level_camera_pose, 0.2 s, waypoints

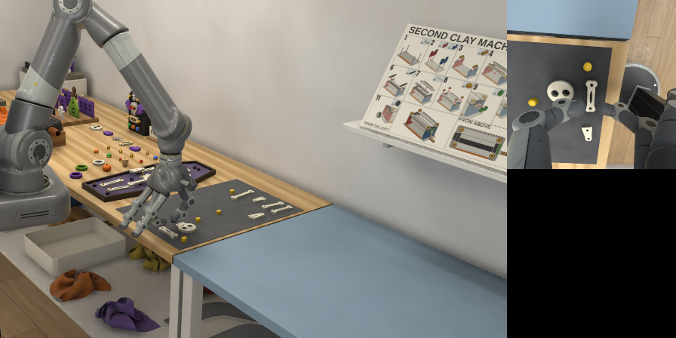R -178 752 1623, 0 100 0, -73 0 -68, 16, tips 0 -21 158, 30 125 157, 0 19 160, -30 124 157. Base. Camera 786, 3 34 94, 100 -7 0
R455688656500600500427500432016t500500500i500500500m500500500r500500500 B500500500

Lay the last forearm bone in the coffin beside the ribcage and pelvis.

R455689656500600500427500431016t500499500m500500499
